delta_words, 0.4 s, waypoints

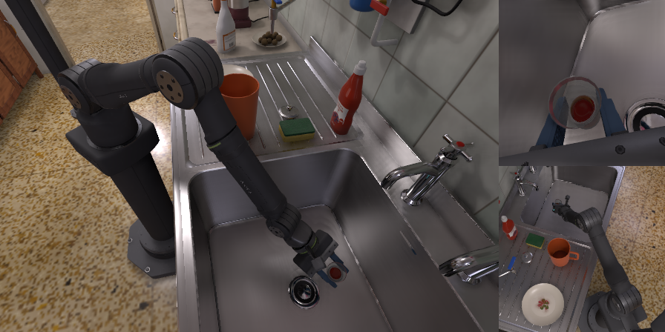R 243 704 209, 68 60 -42, -68 33 -65, 39. Camera 802, 1 77 64, 100 -1 0

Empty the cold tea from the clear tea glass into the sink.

R right 1 up 2 tipaway 21 cw 19 tipright 19 close 39
